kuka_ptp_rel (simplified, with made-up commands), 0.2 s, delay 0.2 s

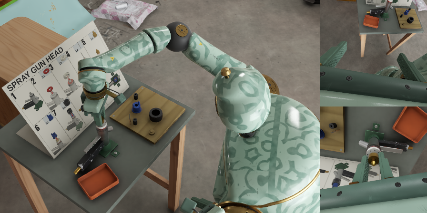R joints 136 12 -110 71 -94 106 -164, 603 -64 161, 0 0 -100, -6 100 0, 22. L joints 78 80 31 142 -88 127 -4, 276 272 317, 61 -45 -65, -59 -80 -1, 110. Torso joints 156. Base. Camera 213 651 1125, 17 -64 -75, -96 -27 1

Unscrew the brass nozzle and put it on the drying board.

R: PTP_REL {A1 1.46, A2 1.11, A3 -0.33, A4 -0.17, A5 0.12, A6 1.63, A7 2.13}
R: GRIP(10.8)
L: PTP_REL {A1 0.06, A2 0.10, A3 -0.09, A4 0.01, A5 0.11, A6 -0.15, A7 0.07}
